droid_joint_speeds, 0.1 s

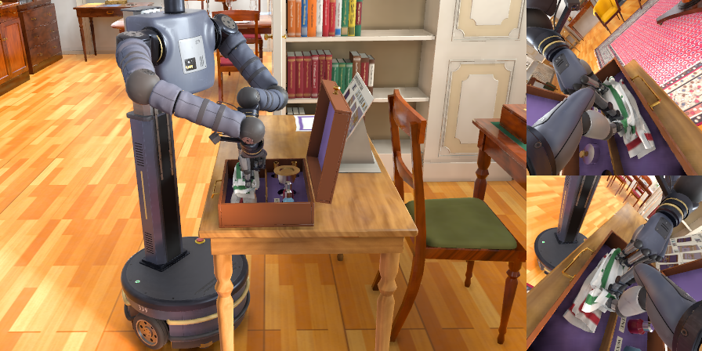R joints 81 43 -104 71 129 -77 -107, 511 -234 91, -1 1 -100, -56 83 1, 0, tips 15 35 124, 24 50 125, 6 50 126, -10 43 56, -22 42 51. L joints 45 5 -69 97 32 -72 22, 439 -153 96, 0 -1 -100, -57 82 -1, 0, tips 14 -35 125, 24 -48 125, 7 -51 126, -10 -43 56, -22 -42 51. Torso joints 700. Base. Camera 1396 -1453 742, -52 76 -39, 83 56 -2

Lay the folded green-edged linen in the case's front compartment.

[0.07, -0.08, -0.38, -0.12, 0.24, 0.19, -0.23, 1.00, 0.000, 0.000, 0.000, 0.000, 0.000, 0.000, 0.000, 0.000, 0.000, 0.000, 0.000, 0.000, 0.000, 0.000, 0.000, -0.10, 0.03, -0.07, -0.08, -0.09, 0.16, -0.02, 1.00, 0.000, 0.000, 0.000, 0.000, 0.000, 0.000, 0.000, 0.000, 0.000, 0.000, 0.000, 0.000, 0.000, 0.000, 0.000, -0.023, 0.000, 0.000, 0.00]
